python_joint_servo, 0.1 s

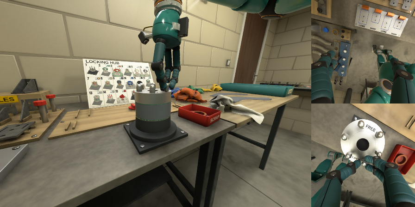R joints 99 90 -61 130 108 -92 137, 366 -255 1001, 0 0 -100, 32 -95 0, 9, tips 0 -14 146, 12 12 146, -12 12 146. L joints 27 135 19 85 -44 113 -72, 339 403 1263, 0 0 -100, 0 -100 0, 126, tips 0 75 145, 12 -74 147, -12 -74 147. Torso joints 435. Base. Head -40 15. Camera 175 -60 1020, 74 -62 -26, -64 -77 0
right.servo_j([1.725, 1.568, -1.069, 2.277, 1.879, -1.606, 2.383])
right.gripper.move(0.009)
right.move_thumb(0.000, -0.014, 0.146)
right.move_index(0.012, 0.012, 0.146)
right.move_middle(-0.012, 0.012, 0.146)
left.servo_j([0.473, 2.357, 0.328, 1.485, -0.769, 1.977, -1.258])
left.gripper.move(0.126)
left.move_thumb(0.000, 0.075, 0.145)
left.move_index(0.012, -0.074, 0.147)
left.move_middle(-0.012, -0.074, 0.147)
torso.move(0.435)
base.move(0.000, 0.000, 0.000)
head.move(-0.698, 0.262)

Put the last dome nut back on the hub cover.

right.servo_j([1.687, 1.565, -1.023, 2.279, 1.877, -1.619, 1.889])
right.gripper.move(0.018)
right.move_thumb(0.000, -0.018, 0.146)
right.move_index(0.012, 0.017, 0.146)
right.move_middle(-0.012, 0.018, 0.146)
